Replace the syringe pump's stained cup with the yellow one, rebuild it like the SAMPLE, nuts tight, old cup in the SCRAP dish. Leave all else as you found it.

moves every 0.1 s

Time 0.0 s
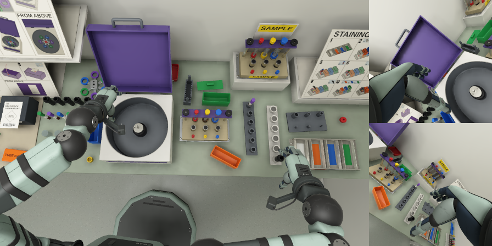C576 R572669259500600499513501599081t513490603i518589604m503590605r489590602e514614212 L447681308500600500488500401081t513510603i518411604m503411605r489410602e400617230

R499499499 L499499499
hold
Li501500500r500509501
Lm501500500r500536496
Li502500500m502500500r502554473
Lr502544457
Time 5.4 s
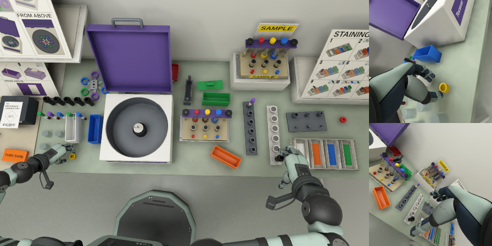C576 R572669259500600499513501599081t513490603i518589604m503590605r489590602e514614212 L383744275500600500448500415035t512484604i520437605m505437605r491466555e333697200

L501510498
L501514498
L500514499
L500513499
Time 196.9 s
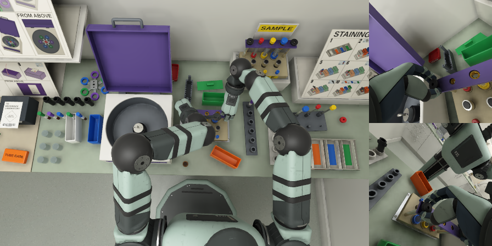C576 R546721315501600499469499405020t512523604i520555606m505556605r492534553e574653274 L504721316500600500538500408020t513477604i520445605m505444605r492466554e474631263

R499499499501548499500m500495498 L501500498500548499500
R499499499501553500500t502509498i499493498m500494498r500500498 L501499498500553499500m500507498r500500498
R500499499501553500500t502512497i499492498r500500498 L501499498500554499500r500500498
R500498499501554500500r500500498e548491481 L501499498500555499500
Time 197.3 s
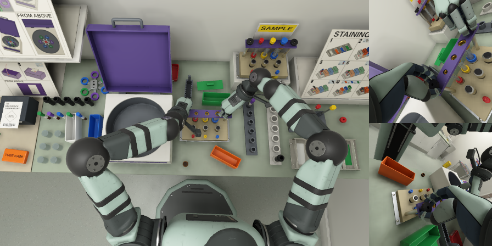C576 R546721315502600499411501455020t513522604i521554605m505555605r492534551e591646269 L504721316500600499462500407020t512477604i521445605m505444605r492466551e449632260

R500498500500555500500t502513497i498492498m500494498r500500498 L501499498501556499500r500500498
R500498500501555500500t502514496r500500498 L502499498501556499500
R500498499501555500500 L502499498501556500500r500500498e490520510
R500498499501555500500 L501498499501556500500
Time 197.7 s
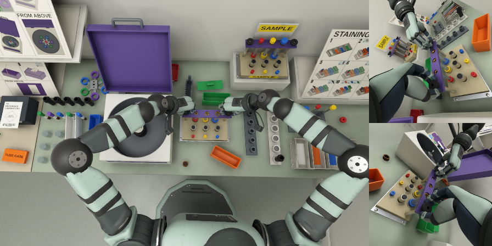C576 R546721315501600498406502535020t513522604i520554606m505555605r492534549e609643259 L503721316500600500406500465020t512477605i520446605m505445605r492466549e436641261

R500498499501556500500r500501499 L501498499501556499500
R500498499501556500500 L501499498501556499500i498506499r500499499
R500499499501555500500 L501499498500556500500
R500499499500555499500 L501499498500556500500
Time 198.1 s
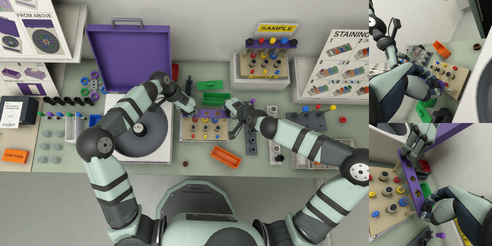C576 R546721315501600498463502593020t512522604i520554606m505555605r492535548e605636256 L503722316501600500411501546020t513478605i520446606m505445605r492465548e448645270

R500499499500556499500r500501499 L501499499500556500500
R499499499501556499500 L501499499501556500500i499507498m501505498r500499499
R500499499501555499500e435501513 L501499498501554501500
R500499499500547499500 L501499498500546501500
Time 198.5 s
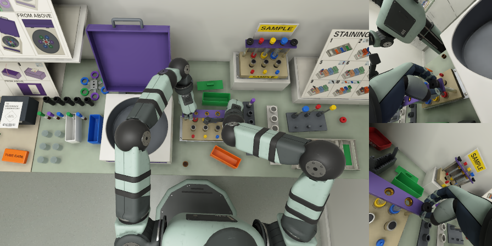C576 R546721315501600499542501591020t513522604i520555606m505555605r492536547e579631260 L504721316501600500473500596020t514477605i520445606m505445606r492464547e470650276

R500499499500535499500 L501499498500535501500
R499499499500520499500 L501499498500520500500
hold
R500499499500501500500
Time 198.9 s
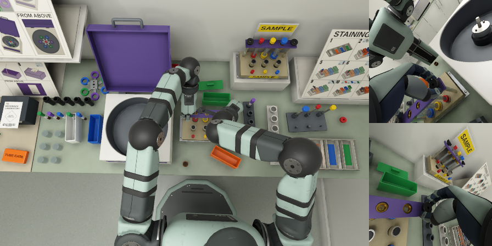C576 R546721315501600499563500578020t512522604i520554606m505555605r492536547e568634261 L504722316501600500497501600020t514477605i520445606m506445605r492464547e478652277

hold
Rt503511497i499493498m500495498r500501500 L500499498501499500500t499488497i499506498m500505498
R500499499500494500500t501504499i500497499m500498499r500501500 L500500498501494500500t500495499i500502499m500502499
R500499499500486500500t500499500i500501500m500501500r500499500 L500500498500486500500t500501500i500499500m500499500
R500499499500470501500r500499500 L500500498500469500500
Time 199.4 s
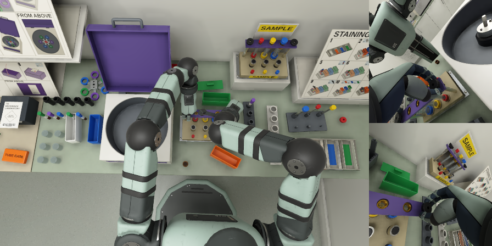C576 R546721315501600499555500583022t513521604i520555606m505556605r492536547e571633261 L504722316501600500487500599022t513479605i520445606m506444605r492464547e475652277

R500499499500454501500i500501500m500501500 L500500498500453500500t501500500i500499500m500499500
R500499498500446501500t499500500i500501500m500501500e564502493 L501499498500446500500t501500500i500499500m500499500
R500499498500444501500t499498500i500503500m500503500 L501498498500445500500t501502500i500497500m500497500
R501499499500444501500t500495500i500506500m500505500r500500502 L501498499500445500500t500505500i500494500m500495500r500501502e450491485
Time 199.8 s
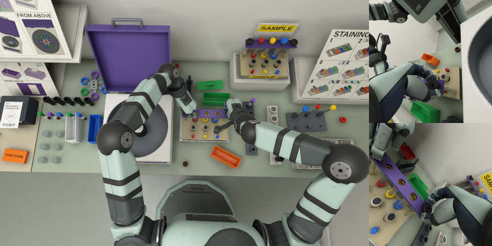C576 R546721315501600499483502599025t512520604i520557606m505558606r492535547e596633258 L504722316500600500422500563026t514481605i520443606m506442606r492464547e456646273

R501499499500444500500t500496500r500499504 L501499499500445500500t500504499m500496500r500501504
R501499499500445500500t500498500m500502500r500498505 L500499499500445500500t499502500i500497500r500501504
R500499500500444501500t500501500i500501500r500499505 L500499499500445500500t499499500r500501505
R500500500500444501500t500501500r500500504 L500499500500445500500i500501500r500501504e477495484
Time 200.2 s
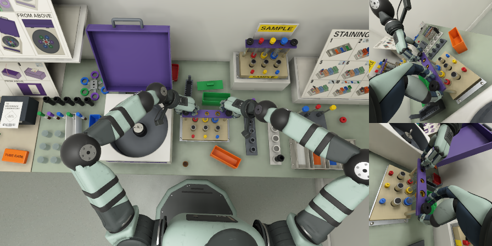C576 R546721315501600498416502554033t512516604i520562606m505562606r492534552e610640257 L504722316500600500401500485033t513484605i520438606m506438606r492466551e439642264

R501500500500444500500r500500503 L500499500500445500500r500501504
R500500499500444500500 L500500500500444500500
R500500498500444500500 L500500500500444500500
R501500497499445500500 L500499500500445500500
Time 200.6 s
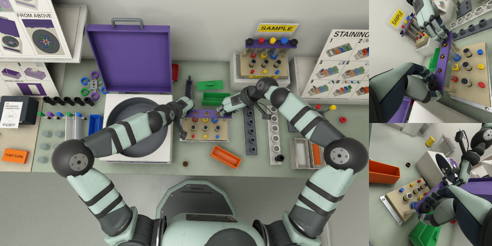C576 R546721315501600499404501474032t513517604i520562606m505562606r492534555e599645265 L504722316500600499444499417032t513483605i520439606m506438606r492467555e440637260

R501500497499446500500 L500499500500446501500e553482506
R501500498499446501500 L501499499500446501500
R500500498499446501500 L501499500500445500500
R500499498500450500500 L501499500501449500500
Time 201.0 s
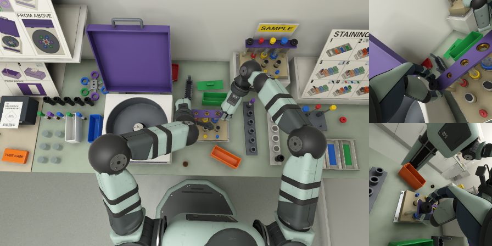C576 R546721315500600499453499412032t513517604i520562606m505562606r492534555e579651273 L504721316501600499521499402032t513483605i520439606m506438606r492467555e465631263

R500499498500458499500 L500499499501456501500
R500499498500474499500 L500499498500472500500
R500499498500490500500
L499500499500498500500
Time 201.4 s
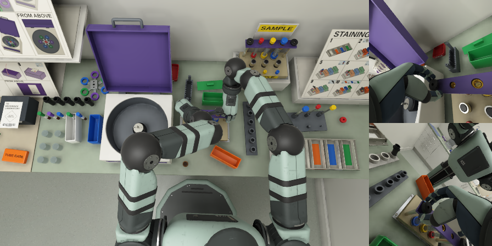C576 R546721315501600499493499400032t513517604i520562606m505562606r492534555e569654274 L504721316501600500560500420032t513483605i520439606m506438606r492467555e479633264

L499500498
hold
hold
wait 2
R500500498
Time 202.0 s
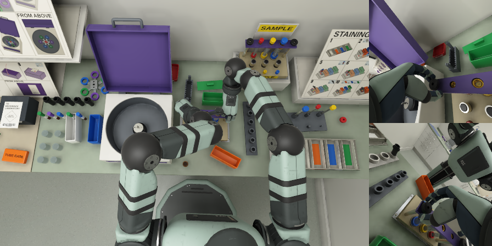C576 R546721315501600499493499400032t513517604i520562606m505562606r492534555e570654274 L504721316501600500560500420032t513483605i520439606m506438606r492467555e479633264

hold
R500499498
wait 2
R500499499500501500500t500503500i500496500m500497500 L500499499500501500500t500496500i500504500m500504500
R500499499500502500500t500505500i500493500m500494500 L500499500500502500500t500494500i500506500m500506500
